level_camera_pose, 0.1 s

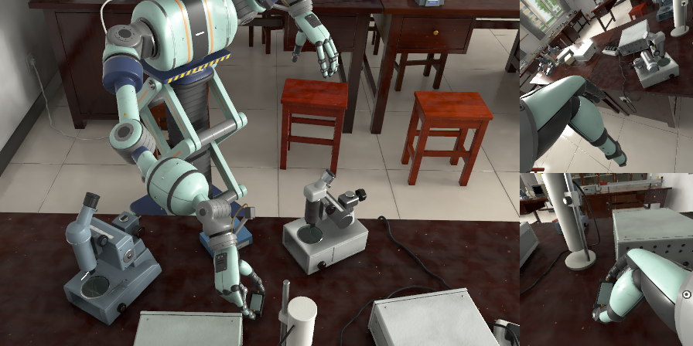R -3 933 689, 58 80 -17, -28 0 -96, 36, tips 15 12 124, 15 82 125, 6 44 65, -10 42 57. L 142 647 1248, 0 100 0, -69 0 72, 96, tips 15 12 123, 21 -106 124, 4 -106 125, -13 -107 122. Camera 975, 0 63 77, 100 -1 0
R499733422558580483472500404036t500500500i500500500m500500500r500500500 L535662562500600500431500572096t500500500i500500500m500500500r500500500

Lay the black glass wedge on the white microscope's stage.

R501725427560580492487500401022t501513499i501488499m500500499
